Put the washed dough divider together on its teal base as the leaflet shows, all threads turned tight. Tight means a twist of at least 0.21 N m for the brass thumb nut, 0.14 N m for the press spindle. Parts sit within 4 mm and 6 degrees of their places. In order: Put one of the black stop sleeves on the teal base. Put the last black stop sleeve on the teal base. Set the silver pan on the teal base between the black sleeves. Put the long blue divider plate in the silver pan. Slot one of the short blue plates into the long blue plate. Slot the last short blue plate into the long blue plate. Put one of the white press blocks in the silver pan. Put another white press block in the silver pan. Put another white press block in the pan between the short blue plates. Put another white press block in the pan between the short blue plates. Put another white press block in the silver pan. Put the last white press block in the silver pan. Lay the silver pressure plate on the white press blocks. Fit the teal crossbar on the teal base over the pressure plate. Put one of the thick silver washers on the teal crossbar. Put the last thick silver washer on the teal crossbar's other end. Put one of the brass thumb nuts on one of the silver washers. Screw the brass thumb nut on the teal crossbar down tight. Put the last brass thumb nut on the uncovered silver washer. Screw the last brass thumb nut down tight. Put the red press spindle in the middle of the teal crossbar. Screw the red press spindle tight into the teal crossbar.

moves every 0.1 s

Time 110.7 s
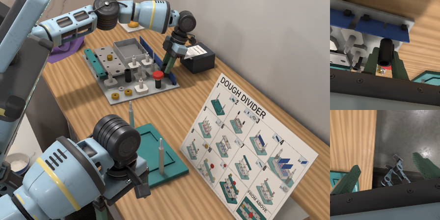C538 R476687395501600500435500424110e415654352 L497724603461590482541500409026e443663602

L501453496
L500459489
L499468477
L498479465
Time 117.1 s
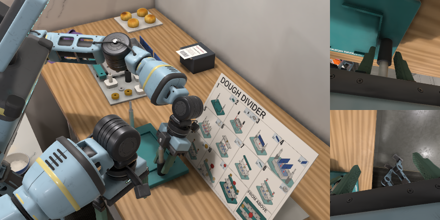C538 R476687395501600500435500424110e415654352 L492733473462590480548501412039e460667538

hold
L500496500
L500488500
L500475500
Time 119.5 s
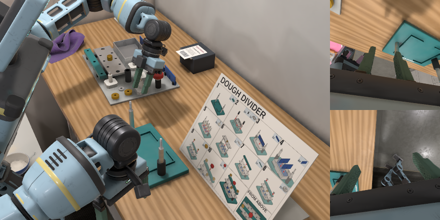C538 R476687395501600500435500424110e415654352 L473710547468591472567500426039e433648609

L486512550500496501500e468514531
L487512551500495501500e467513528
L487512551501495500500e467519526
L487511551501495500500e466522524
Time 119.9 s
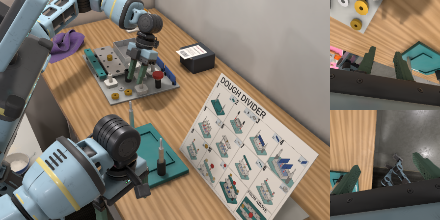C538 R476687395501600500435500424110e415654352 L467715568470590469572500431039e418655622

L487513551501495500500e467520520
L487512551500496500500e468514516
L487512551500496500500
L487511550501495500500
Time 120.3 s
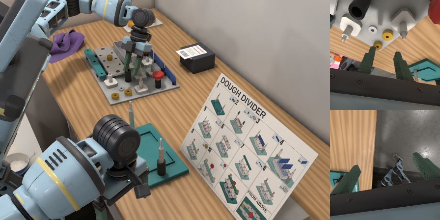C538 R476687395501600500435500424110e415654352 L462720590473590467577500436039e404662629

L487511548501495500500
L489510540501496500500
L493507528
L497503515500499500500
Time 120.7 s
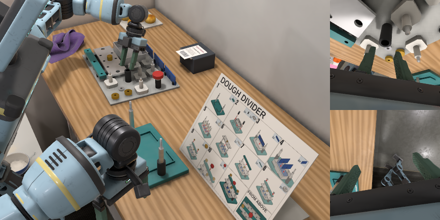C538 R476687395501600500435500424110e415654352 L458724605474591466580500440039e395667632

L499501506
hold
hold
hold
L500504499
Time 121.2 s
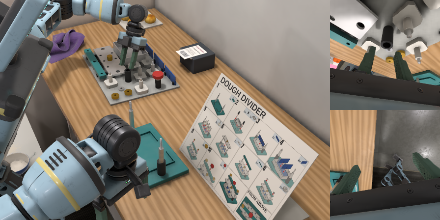C538 R476687395501600500435500424110e415654352 L458724606475591466580500441039e395667632

L500508500
L500514500
L501518500501500500500
L501518500
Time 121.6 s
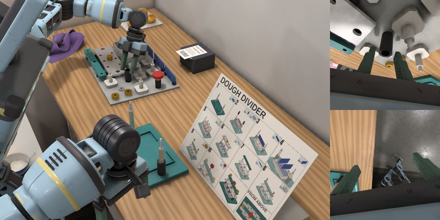C538 R476687395501600500435500424110e415654352 L458730606474591467580501441039e395668632

L500516500
L500511500
L500506500
L500502500
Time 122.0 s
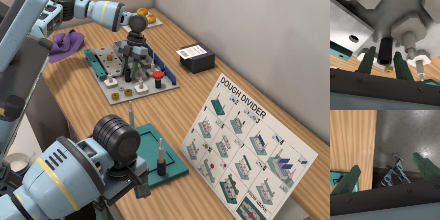C538 R476687395501600500435500424110e415654352 L458734606474591467580501441039e396668632

hold
hold
L500500500500500500461
hold
hold
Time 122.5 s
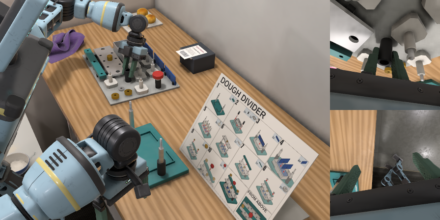C538 R476687395501600500435500424110e415654352 L458735606475591467580501441025e396668632

hold
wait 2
L500497500
L500491500
L500483495500501500500
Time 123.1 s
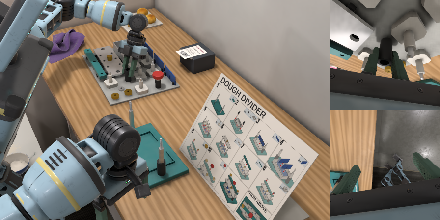C538 R476687395501600500435500424110e415654352 L458733606475591467580501441025e396668632

L501475488500502500500
L503471476500503501500
L504474464500505501500
L505477456500507500500
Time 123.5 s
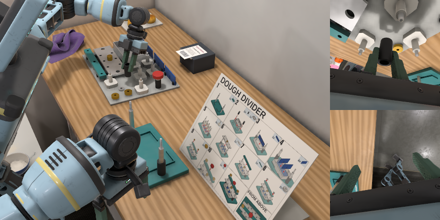C538 R476687395501600500435500424110e415654352 L459722596473591468577501437025e398666631

L505480452500507500500e521486492
L505481451500507500500e525483490
L505480451499507500500e527484488
L505480451499507500500e528484486
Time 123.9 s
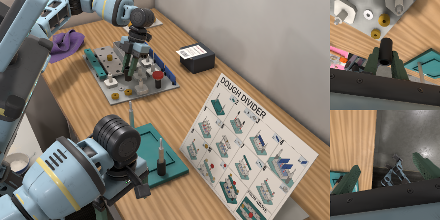C538 R476687395501600500435500424110e415654352 L461713576469591472570502429025e409660627

L506480451499507500500e530483483
L505481451500507500500e531482480
L505481451500506500500e531482477
L505480451499507500500e531482474
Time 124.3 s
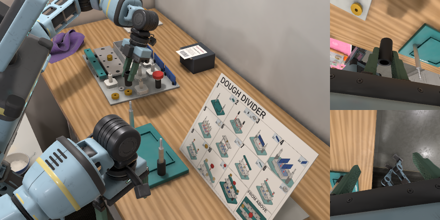C538 R476687395501600500435500424110e415654352 L463705555467591476562502422025e422652618

L505481452499507500500e531484471
L506480452499507500500e529483469
L506481451500507500500
L505483453500506500500
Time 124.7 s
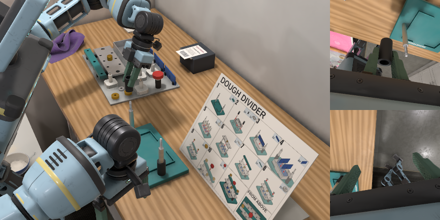C538 R476687395501600500435500424110e415654352 L465697534464591479553502415025e436644605

L504489459499506500500
L503496470499504500500
L502502482500502500500
L501504492500501500500
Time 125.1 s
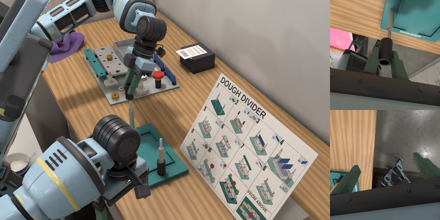C538 R476687395501600500435500424110e415654352 L467694520462591481548502412025e443642594

hold
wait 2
L500500500
hold
L500503500
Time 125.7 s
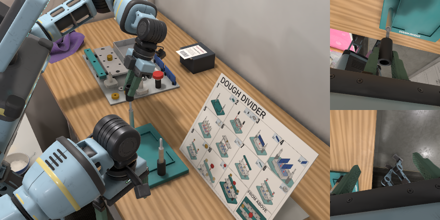C538 R476687395501600500435500424110e415654352 L467695519462591481547502412025e444643594

L500507500e500500500
L500514500e501502500
L500518500
L500520500
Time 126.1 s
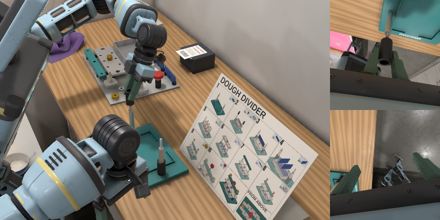C538 R476687395501600500435500424110e415654352 L467699519462591482547502412025e444644594

L500518500
L500513500
L500509500
L500506500
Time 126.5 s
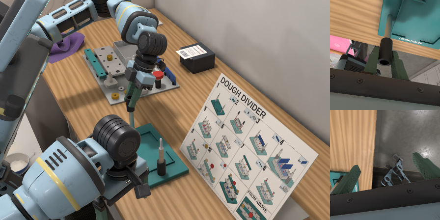C538 R476687395501600500435500424110e415654352 L467706519462591481547502412025e445647594

L500504500
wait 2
L500500500
hold
L500501500
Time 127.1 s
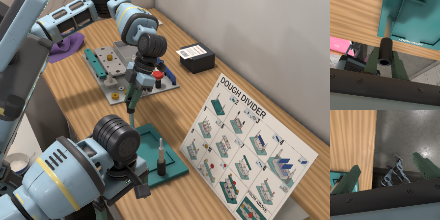C538 R476687395501600500435500424110e415654352 L467707519462591481547502412025e445647594

L500506500
L500512500
L500519500
L500525500e503508499
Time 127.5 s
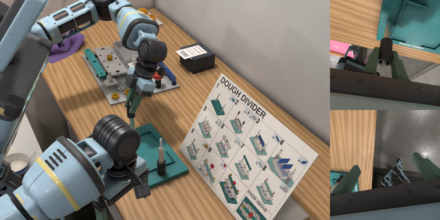C538 R476687395501600500435500424110e415654352 L467714519462591481547502412025e446650594

L500528500
L500528500
L500528500
L500527500
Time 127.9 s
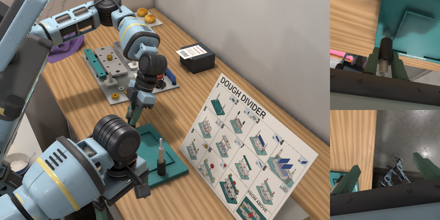C538 R476687395501600500435500424110e415654352 L467726519462591481547502412025e448655593

L500522500
L500517500
L500511500
L500507500e501501499
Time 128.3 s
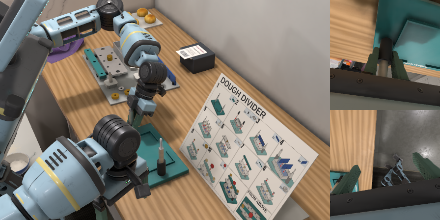C538 R476687395501600500435500424110e415654352 L467732519462591481548501412025e449659593

Le500497499
hold
hold
hold
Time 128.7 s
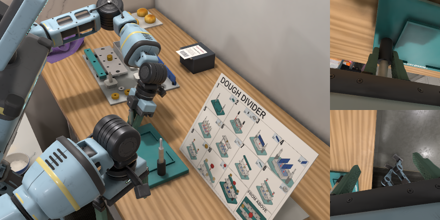C538 R476687395501600500435500424110e415653352 L467733519462591481547501412025e449658592

L500500500500500500510
hold
hold
L500500500
L500499500
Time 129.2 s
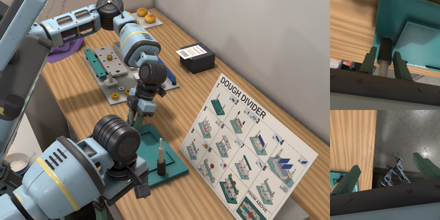C538 R476687395501600500435500424110e415653352 L467733519462591481547501412035e449659593

L500492500
L500483500
L500469500
L500457500
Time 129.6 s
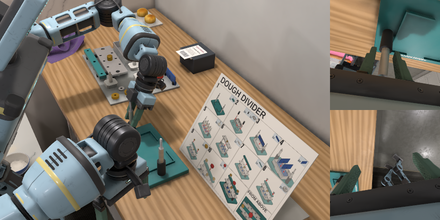C538 R476687395501600500435500424110e415653352 L467723519462591481547501412035e448655593

L500450500e493477502
L499449501e492475501
L500450503e491477502
L501455507500498500500e490480504
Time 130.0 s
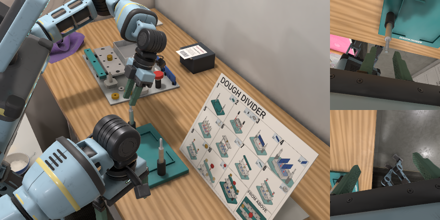C538 R476687395501600500435500424110e415654352 L467701520463591481548501412035e444645594

L501470518501494499500
L501486530502491498500
L501501542502488498500
L502509549502486497500
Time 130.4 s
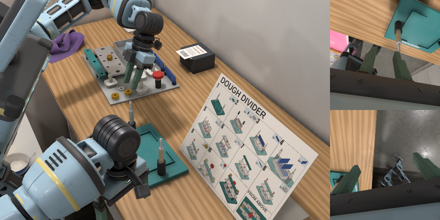C538 R476687395501600500435500424110e415654352 L467697535469592478561502421035e436643604

L502513551503485496500e468511535
L501513552504485497500e467509531
L501513552504485497500
L502513552503485497500
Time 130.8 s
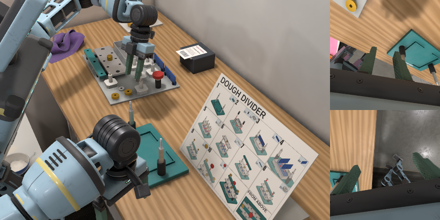C538 R476687395501600500435501424110e415654352 L468702557479595477577501436035e422649618

L502513552504485497500
L502513553504485498500
L501513553504485498500
L501513553505485498500
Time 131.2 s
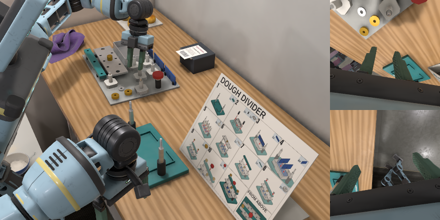C538 R476687395501600500435500424110e415654352 L469708580488597478590501456035e408657627

L501513553505485498500
L501513553505485498500
L501513553505485499500
L501513553505485499500
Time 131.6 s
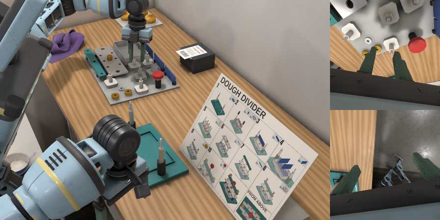C538 R476687395501600500435500424110e415654352 L469713603494598482597501477035e398663631

L502512552504485499500
L502512553505485499500
L501513553505485499500
L501513553505485500500
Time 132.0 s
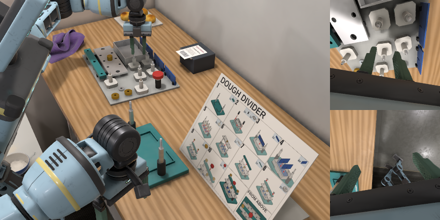C538 R476687395501600500435500424110e415654352 L470718622499599487600501497035e393667632

L500513553505485500500
L501512552505485500500
L501512553505485500500
L501512553505485501500e511496498
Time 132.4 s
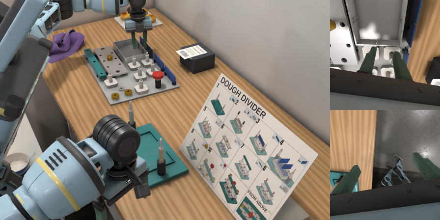C538 R476687395501600500435500424110e415654352 L470724648500600494597501522035e394668632

L501512551505486501500e516494496
L501511546505487501500e519495495
L501509535504490501500e517498496
L502505522502494500500e513500497
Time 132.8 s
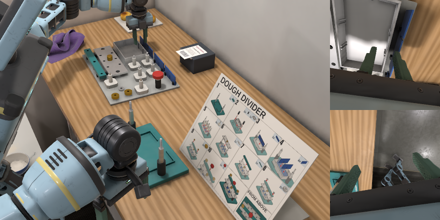C538 R476687395501600500435500424110e415653352 L470729666499600499592501539035e401666630

L502501510e507500498
L501500503501499500500e502499500
Le500498500
hold
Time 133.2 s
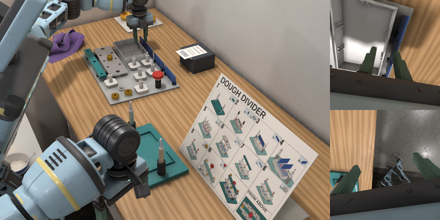C538 R476687395501600500435500424110e415654352 L470729667499600500592501540035e403666630

hold
L500500500500500500474
hold
hold
